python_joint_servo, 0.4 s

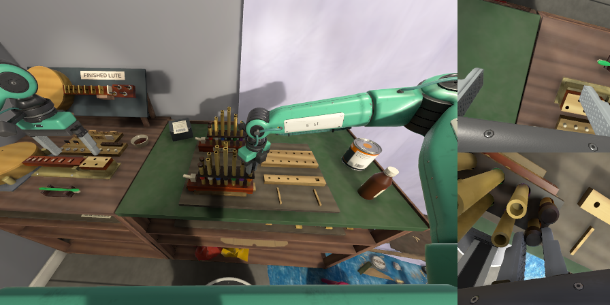R joints 105 29 -111 110 -82 73 41, 518 -89 1065, 0 -1 -100, 60 -80 1, 19. L joints 102 79 -85 110 98 -105 32, 480 467 1201, 0 0 -100, 0 100 0, 110. Torso joints 731. Base. Camera 136 1 1526, 72 0 -70, -1 -100 0
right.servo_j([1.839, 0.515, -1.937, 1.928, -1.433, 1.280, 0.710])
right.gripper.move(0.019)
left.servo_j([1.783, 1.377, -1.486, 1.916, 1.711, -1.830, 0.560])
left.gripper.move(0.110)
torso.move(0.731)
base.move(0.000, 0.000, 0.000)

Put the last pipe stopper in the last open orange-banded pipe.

right.servo_j([1.840, 0.516, -1.936, 1.930, -1.433, 1.281, 0.712])
right.gripper.move(0.029)
left.servo_j([1.783, 1.379, -1.486, 1.919, 1.711, -1.830, 0.561])
